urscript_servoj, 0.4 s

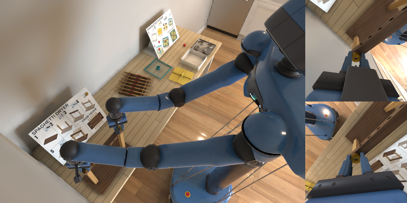R joints -31 58 46 0 -104 84, 634 113 287, 0 0 -100, 80 60 0, 27. L joints 13 60 42 0 -102 -83, 714 361 286, 0 0 -100, -94 -33 0, 25. Torso joints 815. Base. Camera 356 560 1234, 13 -58 -81, -96 -26 4
servoj([-0.5369, 1.0130, 0.8051, -0.0046, -1.8182, 1.4610]) # right
rq_move(182) # right
servoj([0.2250, 1.0466, 0.7363, 0.0001, -1.7851, -1.4550]) # left
rq_move(186) # left
set_torso([0.815])
set_base([0.000, 0.000, 0.0000])

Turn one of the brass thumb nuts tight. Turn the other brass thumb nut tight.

servoj([-0.5365, 1.0145, 0.8005, -0.0024, -1.8182, 2.3581]) # right
rq_move(199) # right
servoj([0.2244, 1.0431, 0.7452, -0.0016, -1.7900, -2.3534]) # left
rq_move(201) # left
set_base([0.000, 0.000, 0.0001])
